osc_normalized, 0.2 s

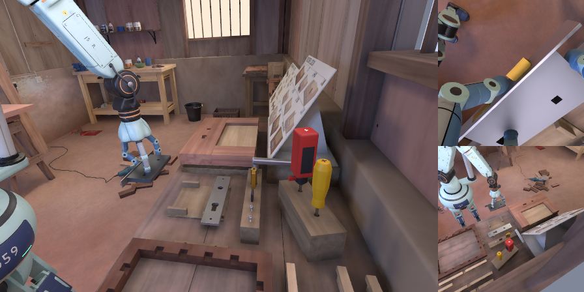R 291 286 62, 4 0 -100, 99 12 4, 78, tips 0 -11 146, 59 34 147, -53 30 147. Base. Camera 633 -343 417, -13 90 -42, 99 12 -6

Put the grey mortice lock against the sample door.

[0.007, 0.281, -0.005, 0.000, 0.000, 0.000, 0.11, 0.000, 0.000, 0.000, 0.000, 0.000, 0.000, 0.000, 0.000, 0.000, 0.000, 0.000, 0.000]
